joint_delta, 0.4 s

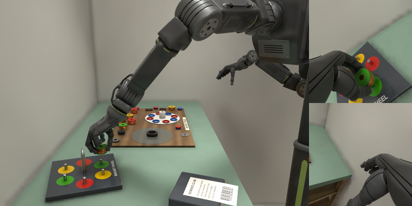R joints -10 12 -7 135 12 -71 23, 430 -146 158, 20 29 -93, 98 -5 20, 81, tips 13 -10 103, 18 89 104, 3 90 105, -11 90 102, -24 88 86. L joints 64 98 -115 82 40 -26 99, 274 704 69, 0 -1 -100, -41 -91 1, 28, tips 13 -19 104, 20 -61 106, 5 -58 105, -8 -36 47, -18 -35 43. Torso joints 858. Base. Camera -411 1044 430, 75 -61 -27, -63 -77 -1

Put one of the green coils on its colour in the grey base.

L495478475469479519543485t502479494i498513497m500509497r500500500l501501501 B500500500
